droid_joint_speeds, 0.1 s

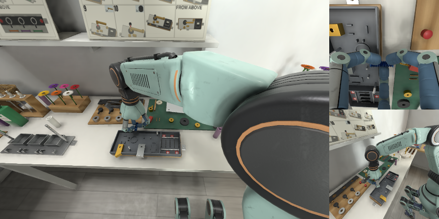R joints -45 15 83 -6 71 75, 391 358 62, -4 7 -100, 87 -48 -7, 13, tips 0 -14 132, 12 5 131, -14 8 132. Torso joints 22. Base. Head 3 45. Camera 104 214 468, 70 3 -71, 5 -100 0

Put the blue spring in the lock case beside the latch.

[-0.20, -0.04, 0.18, 0.16, -0.24, 0.15, 1.00, 0.000, 0.000, 0.000, 0.000, 0.000, 0.000, 0.000, 0.000, 0.000, 0.000, 0.000, 0.000, 0.00, 0.00, 0.00]
